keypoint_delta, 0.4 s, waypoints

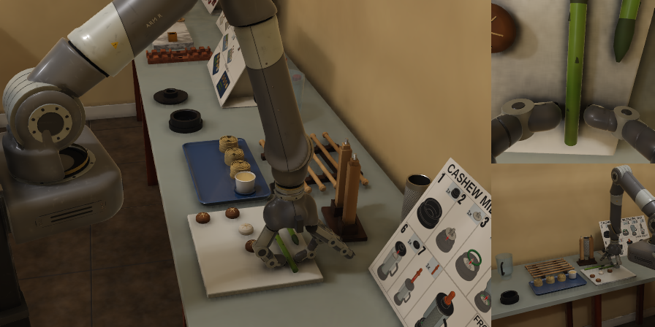R 102 854 1094, 5 100 1, 96 -5 26, 19, tips 0 -23 158, 30 121 160, 0 20 161, -30 125 157. Base. Camera 1672, 0 49 87, 100 0 0

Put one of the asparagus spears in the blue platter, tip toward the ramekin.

R500501500512499503489500497t500505500i500503497m500492499r500500500 B500500500
